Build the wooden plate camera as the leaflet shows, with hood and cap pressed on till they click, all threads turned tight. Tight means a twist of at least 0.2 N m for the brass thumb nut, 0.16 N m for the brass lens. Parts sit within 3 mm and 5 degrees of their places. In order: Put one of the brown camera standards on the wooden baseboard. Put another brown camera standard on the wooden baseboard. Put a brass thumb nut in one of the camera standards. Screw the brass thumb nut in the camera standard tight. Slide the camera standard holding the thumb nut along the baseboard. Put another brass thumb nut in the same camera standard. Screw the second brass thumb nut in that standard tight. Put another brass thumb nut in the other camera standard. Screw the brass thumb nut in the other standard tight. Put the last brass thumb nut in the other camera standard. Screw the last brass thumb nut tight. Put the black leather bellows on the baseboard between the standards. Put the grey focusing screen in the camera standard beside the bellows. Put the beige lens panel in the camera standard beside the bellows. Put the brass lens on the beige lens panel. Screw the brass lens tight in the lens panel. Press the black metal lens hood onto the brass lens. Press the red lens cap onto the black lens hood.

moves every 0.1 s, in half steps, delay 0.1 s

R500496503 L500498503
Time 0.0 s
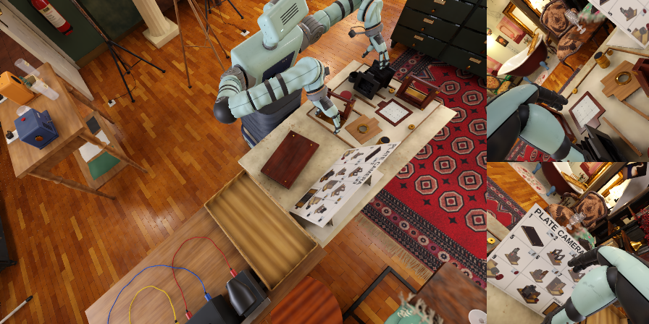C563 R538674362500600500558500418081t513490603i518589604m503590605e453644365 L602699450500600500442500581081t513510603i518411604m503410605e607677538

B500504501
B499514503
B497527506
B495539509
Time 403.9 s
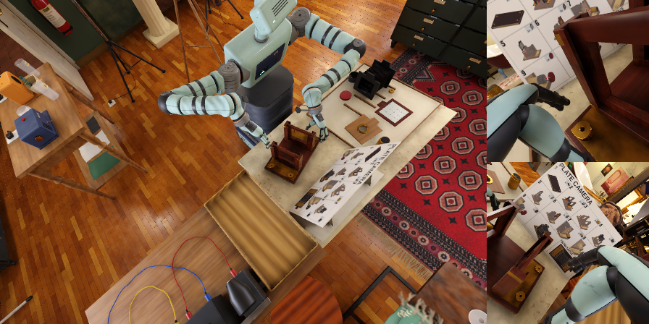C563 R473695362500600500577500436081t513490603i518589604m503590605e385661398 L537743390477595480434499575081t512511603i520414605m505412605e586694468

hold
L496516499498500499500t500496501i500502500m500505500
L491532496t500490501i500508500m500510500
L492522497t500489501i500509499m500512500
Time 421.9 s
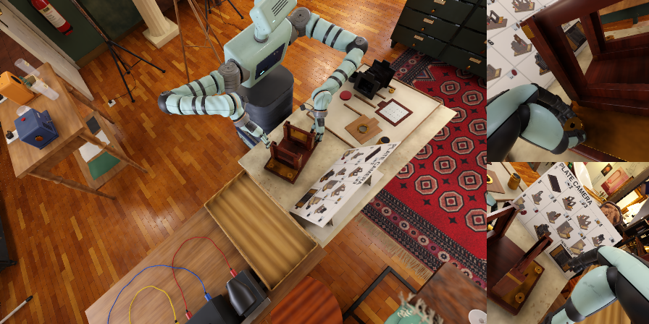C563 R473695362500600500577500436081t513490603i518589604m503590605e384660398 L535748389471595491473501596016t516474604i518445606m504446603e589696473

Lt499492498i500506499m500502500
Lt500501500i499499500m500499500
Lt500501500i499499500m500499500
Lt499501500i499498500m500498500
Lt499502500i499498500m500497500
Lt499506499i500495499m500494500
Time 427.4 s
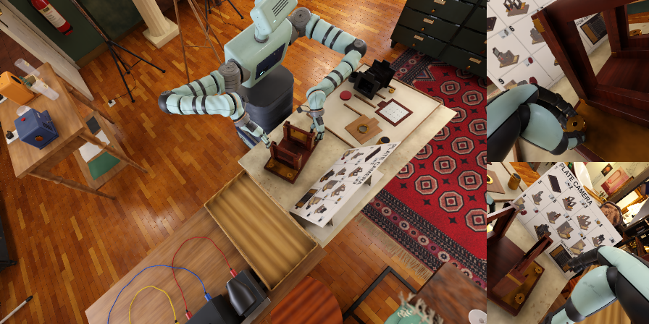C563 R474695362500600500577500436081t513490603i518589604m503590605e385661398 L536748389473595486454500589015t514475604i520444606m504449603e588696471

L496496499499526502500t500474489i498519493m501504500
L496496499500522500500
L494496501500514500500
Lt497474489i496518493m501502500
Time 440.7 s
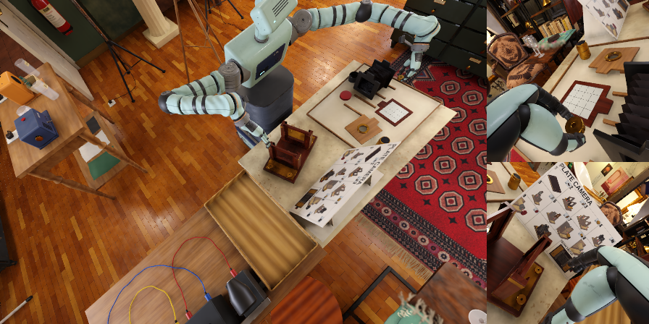C563 R474695363500600500577500436081t513490603i518589604m503590605e385661398 L644728450470595498492499600010t513476604i513445605m505463553e605690526

L499438502
L499466502
hold
hold
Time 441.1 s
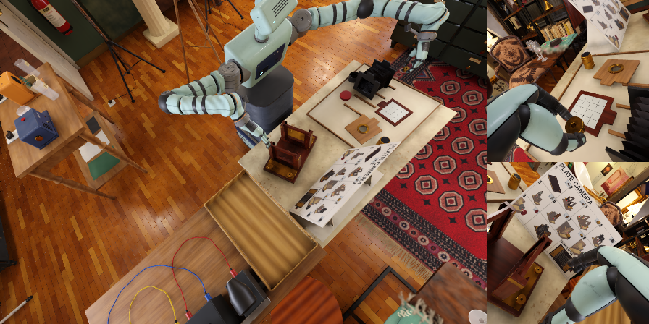C563 R474695362500600500577500436081t513490603i518589604m503590605e385661398 L644717450469595498492499600010t513476604i513445605m505462553e605685525

hold
R498490503e502484501 L496488502498500499500e499502494
R496472505498500499500e502454511 L495470504e494500488
R495456504e500432513 L495454504498500499500e490492480
R496456505e504428508 L496454505e486484472
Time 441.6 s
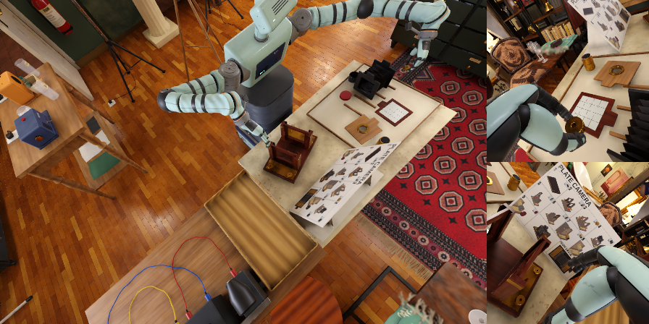C563 R474692363500600500577500436081t513490603i518589604m503590605e384656400 L644714450470595497492500600010t513476604i513445605m505462553e605685524

R499466502e507440500 L499466502e485484466
R500484497e509460494 L500488497502500501500e488496466
R501500496502500501500e509484494 L500504497e494508475
Re506498495
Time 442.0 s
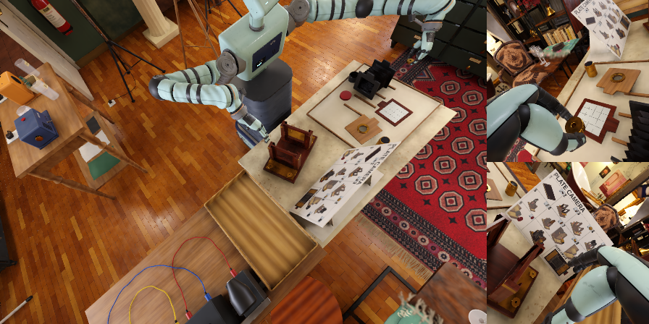C563 R473685363500600499577499436081t513490603i518589604m503590605e385643401 L644707451470595497492501600010t513476604i513445605m505462553e602682519

R500498500
hold
hold
L468494493500496500500
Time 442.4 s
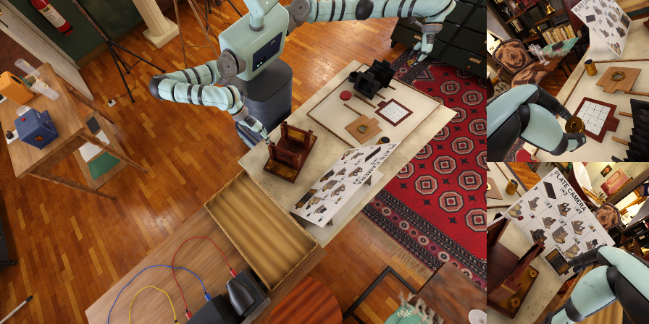C563 R474685362500600500577500436081t513490603i518589604m503590605e385642401 L644708450469595497492500600010t513476604i513445605m505462553e602683519

L437496480500492500500
L416496475500490500500
L402496471500490500500
L391496468499488502500
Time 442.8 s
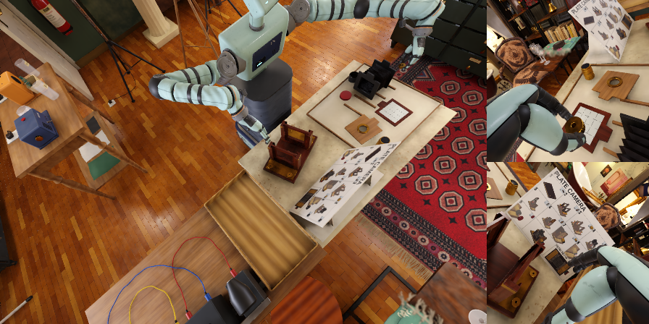C563 R474685362500600500577500436081t513490603i518589604m503590605e385642401 L633708446470595496487500599010t513476604i513445605m505462553e602685527

L391496468499488502500
L391496468499488502500
L392496467499488502500
L392498467499488502500
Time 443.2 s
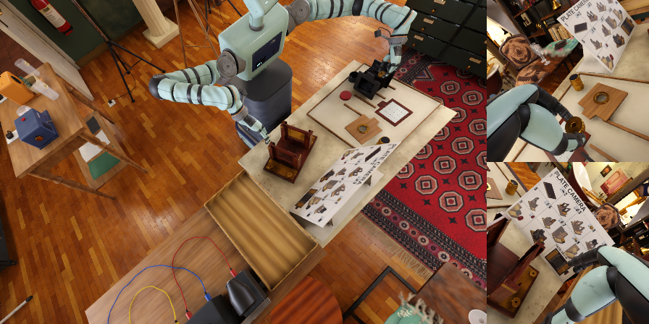C563 R474685362500600500577500436081t513490603i518589604m503590605e385642401 L610708439471596494477500597010t513476604i513445605m505462553e601686533

L391496468499488502500
L391496468499488502500e502508461
L392496467499488502500e501512448
L392496467499488502500
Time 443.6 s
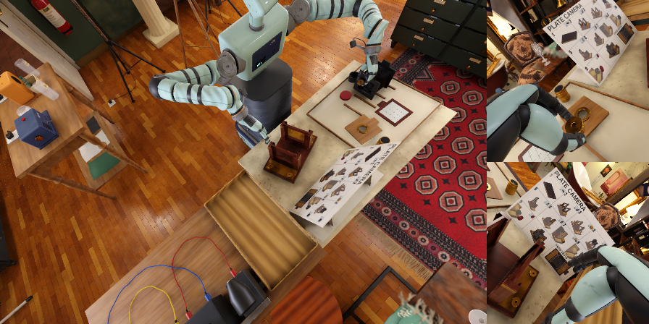C563 R474685362500600500577500436081t513490603i518589604m503590605e385642401 L589708432472595491469500595010t513476604i513445605m505462553e601686528

L394496468499488502500
L394496468499488502500
L394496468500488500500
L393496470500488500500
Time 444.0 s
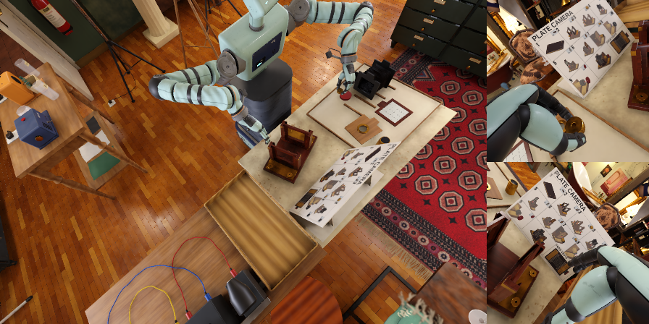C563 R474685362500600500577500436081t513490603i518589604m503590605e385642401 L563708423472595488459500591010t513476604i513445605m505462553e601686513

L393496470499488502500
L396502469499488502500e458498396
L398510469500486500500e450502397
L403530472499486502500
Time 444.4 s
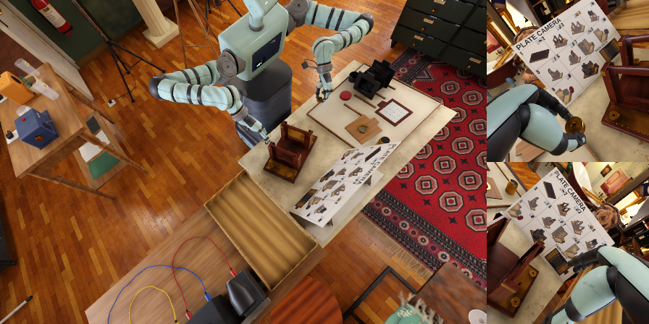C563 R474685362500600500577500436081t513490603i518589604m503590605e385642401 L540709415474595485451500587010t513476604i513445605m505462553e595684490

L411550476499488502500
L427568480499488502500
L441582486499488502500
L450590487500490500500
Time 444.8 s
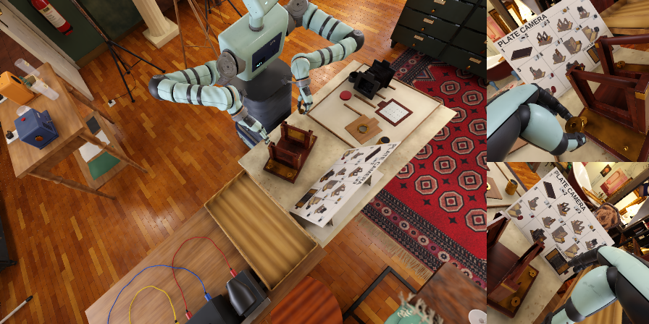C563 R474685362500600500577500436081t513490603i518589604m503590605e385642401 L521720408475595483443500582010t513476604i513445605m505462553e582689473

L458588489500490500500
L468572493499492502500
L475552496499494502500
L487526500
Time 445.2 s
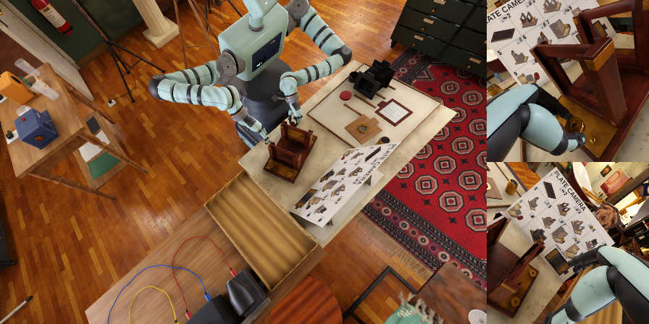C563 R474685362500600500577500436081t513490603i518589604m503590605e385642401 L511738405477595481437500578010t513476604i513445605m505462553e572701468

L498506503
hold
hold
hold
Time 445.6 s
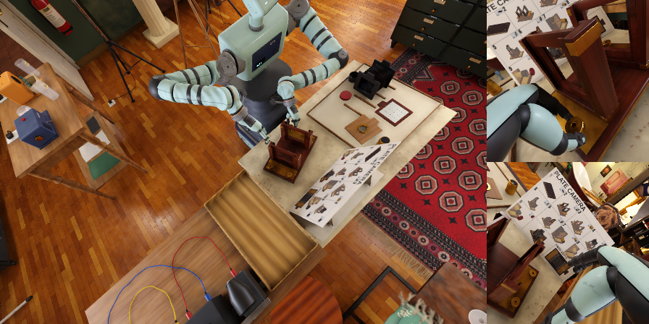C563 R474685362500600500577500436081t513490603i518589604m503590605e385642401 L509742405477595481436500577010t513476604i513445605m505462553e570704467

hold
L502498501
L503498502
hold
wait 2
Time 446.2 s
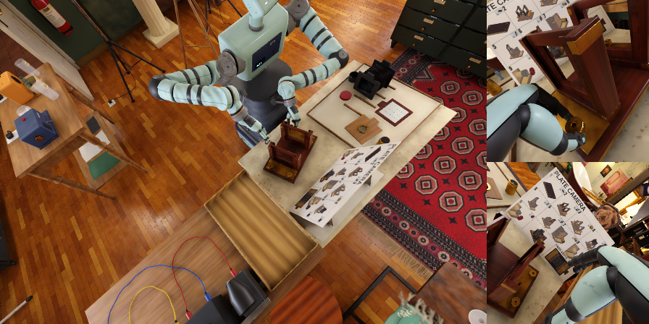C563 R474685362500600500577500436081t513490603i518589604m503590605e385642401 L510743405476595481436500577010t513476604i513445605m505462553e570704468

L500498503
L500504503
L499508502
L499506502
L500506503
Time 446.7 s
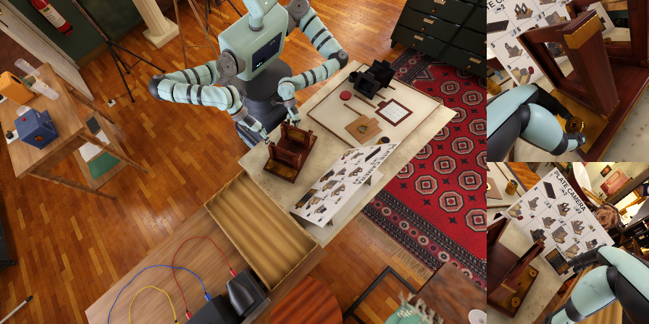C563 R474685362500600500577500436081t513490603i518589604m503590605e385642401 L509744405476595481436500577010t513476604i513445605m505462553e570705468

L500508503497500500500
L502508501
L500508503
L500506503
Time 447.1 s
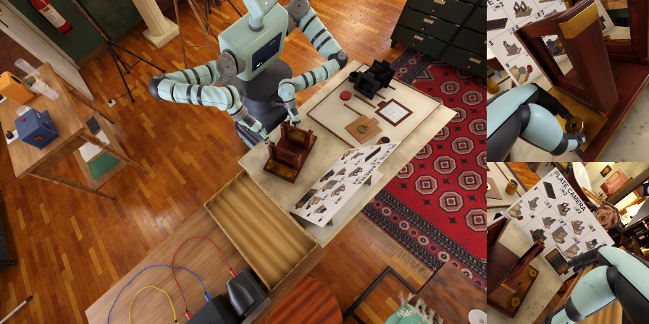C563 R474685362500600500577500436081t513490603i518589604m503590605e385642401 L510746404476595480436500577010t513476604i513445605m505462553e570706469

L500506503
Lt500487497i502514496
hold
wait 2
L500496503
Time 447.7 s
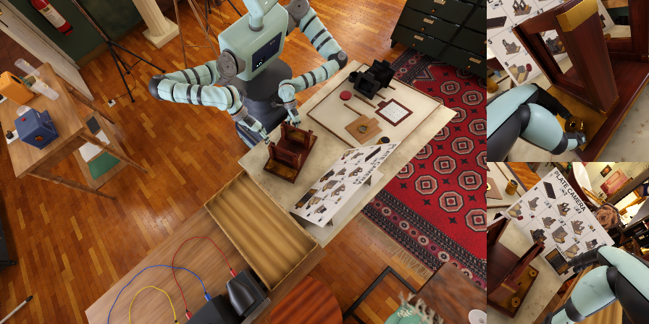C563 R474685362500600500577500436081t513490603i518589604m503590605e385642401 L510748404476595480436501577010t513476605i512444605m505462553e570707469

hold
hold
hold
L500496503
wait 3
Lt501489497i502512497
Lt500495499i501505499
Lt500501500i500499500
Li500499500
Lt500502500i500499500
Lt500502500i500498500
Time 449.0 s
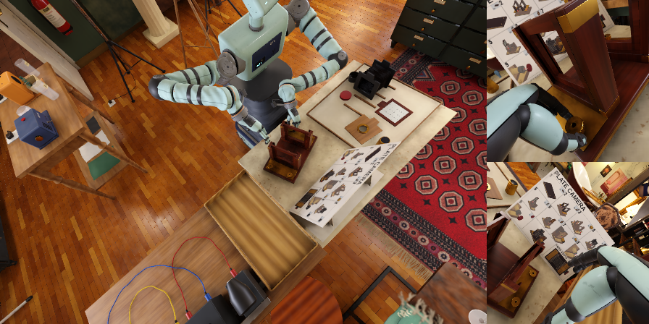C563 R474685362500600500577500436081t513490603i518589604m503590605e385642401 L510747404476595480436500577013t513478605i512442606m505462553e570707469

Lt500505500i500496500
Lt500506500i500494500m500501504
Li500496500m500502506
Lm500501507
Lm500500505
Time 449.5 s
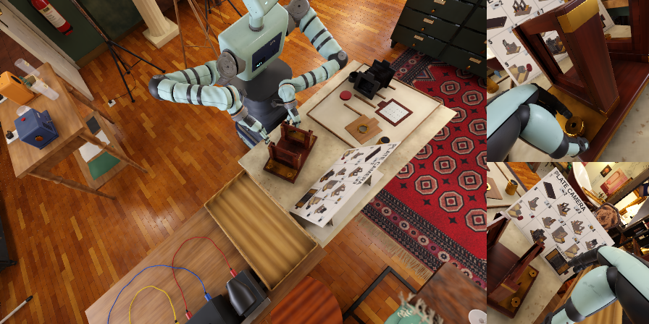C563 R474685362500600500577500436081t513490603i518589604m503590605e385642401 L510747404476595480436500577020t513484605i512437606m505464557e570707469

Lm500499504
hold
L499498502504500495500
L496500502508500489500
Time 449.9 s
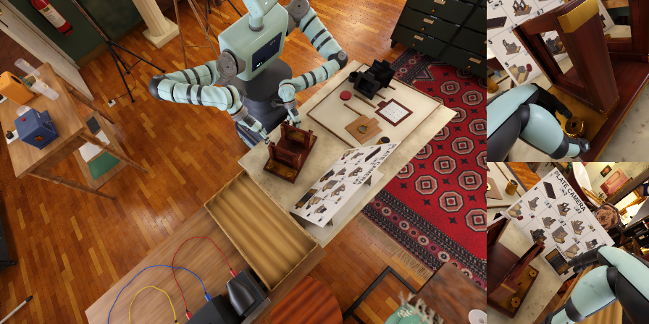C563 R474685362500600500577500436081t513490603i518589604m503590605e385642401 L510747404477595480436500577022t513484605i512437606m505463562e570707469

L494498501514500485500
L496496499517500480500
L496496499516502479500
L494496501514502481500
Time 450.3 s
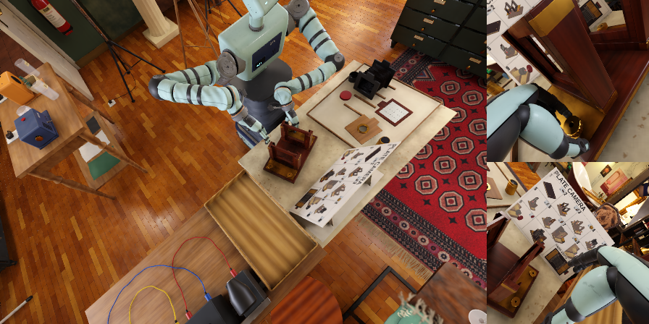C563 R474685362500600500577500436081t513490603i518589604m503590605e385642401 L509748404487599489436500577022t513484605i512437606m505463562e565704464

L496494502514500485500
L497494500511500488500
L499496502506500492500
hold
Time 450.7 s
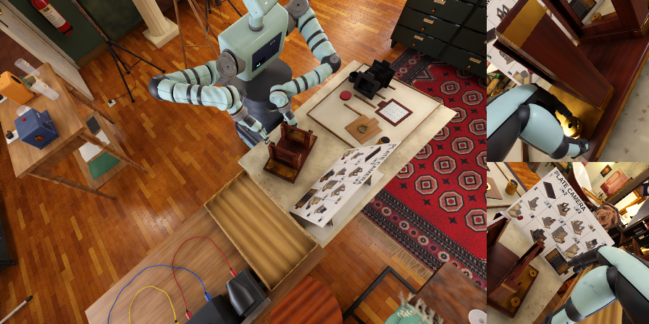C563 R474685362500600500577500436081t513490603i518589604m503590605e385642401 L509748404499600500437499577022t513484605i512437606m505463562e560701460

hold
Lt500494500i500505500
Li500506500
Lt500494500i500506500
Lt500494500i500504500
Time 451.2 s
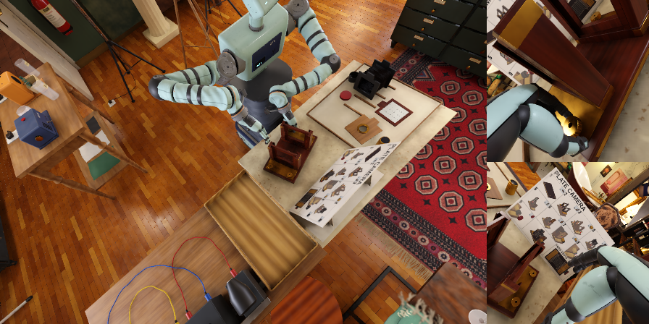C563 R474685362500600500577500436081t513490603i518589604m503590605e385642401 L509748404500600501437500577016t513481605i513440606m505463562e559701459

Li500501500
Lt499495500
Lt499498499i500503499
Lt500496498i501508498
Lt501492497i502512497m500500497
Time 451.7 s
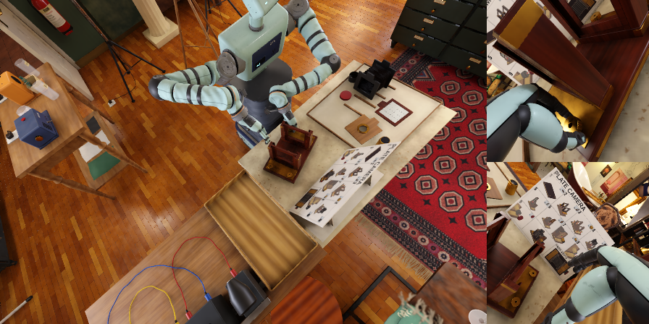C563 R474685362500600500577500436081t513490603i518589604m503590605e385642401 L509748404500600501436500577011t513475605i512441606m505463562e559701459

hold
L500496503
Li501510498m500500497
hold
Lm500500497
hold
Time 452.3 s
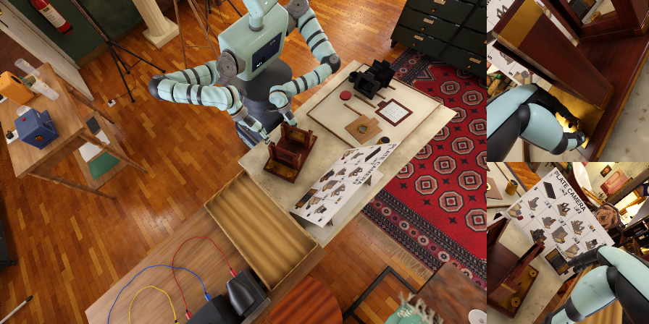C563 R474685362500600500577500436081t513490603i518589604m503590605e385642401 L509748404500600501436500577009t513475604i513443606m506463557e559701459

Lm500500498
hold
Lm500500498
hold
hold
Lm500499499
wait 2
Lt501494499i501506499m500500501
Lt500503500i500497500m500501502
Lt500505500i500495500m500501503
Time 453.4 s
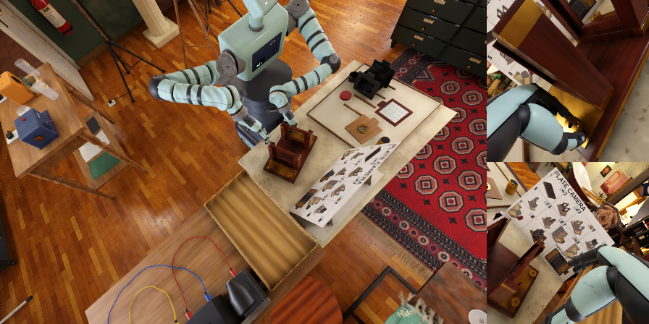C563 R474685362500600500577500436081t513490603i518589604m503590605e385642401 L509748404500600500436500577010t513475604i513442606m506462554e559701459

hold
Lt501503500i499498500m500500502
Lt502501500m500500502
Lt501499500i499501500
Lt501496500i500504500
